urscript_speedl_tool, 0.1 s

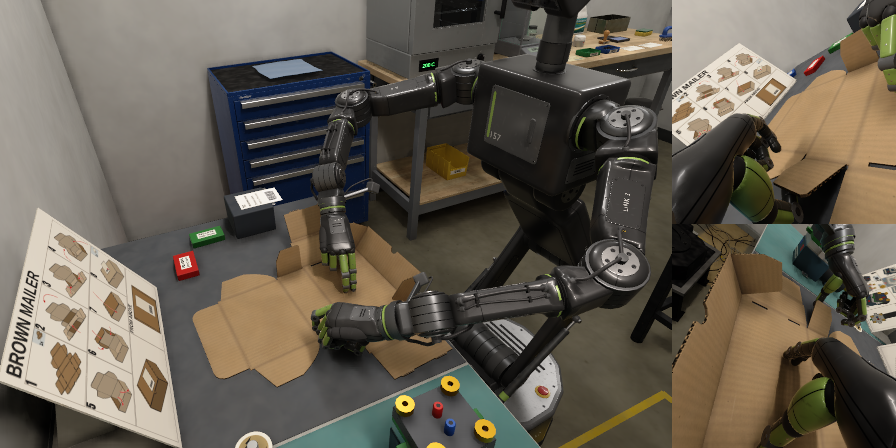R 1 673 798, 0 100 -5, 16 -5 -99, 96, tips 15 -16 120, 24 106 124, 6 106 125, -10 40 66, -21 39 59. L -25 657 572, -39 91 11, 87 41 -27, 25, tips 16 -19 107, 16 -74 108, 6 -43 74, -10 -40 66, -21 -39 60. Base. Camera 687, -2 56 83, 100 3 0

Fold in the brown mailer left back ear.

speedl(in_tool([0.000, 0.000, 0.000, 0.00, 0.00, 0.00]), a=5) # right
rq_move(0) # right
set_thumb([0.000, 0.000, 0.000]) # right
set_index([0.000, 0.000, 0.000]) # right
set_middle([0.000, 0.000, 0.000]) # right
set_ring([0.000, 0.000, 0.000]) # right
set_little([0.000, 0.000, 0.000]) # right
speedl(in_tool([0.081, -0.062, -0.036, -0.20, 0.07, 0.59]), a=5) # left
rq_move(189) # left
set_thumb([0.000, 0.000, 0.000]) # left
set_index([0.000, 0.000, 0.000]) # left
set_middle([0.000, 0.000, 0.000]) # left
set_ring([0.000, 0.000, 0.000]) # left
set_little([0.000, 0.000, 0.000]) # left
set_base([0.000, 0.000, 0.00])
